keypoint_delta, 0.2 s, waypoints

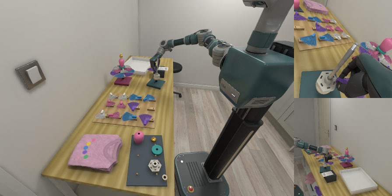R 82 499 1082, 3 98 -19, -86 -7 -50, 0, tips 15 35 125, 16 57 125, 7 44 66, -10 41 58, -22 41 53. Base. Camera 634, 1 60 80, 100 -2 0

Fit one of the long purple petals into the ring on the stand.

R500504500496499498503500502t501505499i500495499m500500500r501500501l500500500 B500500500
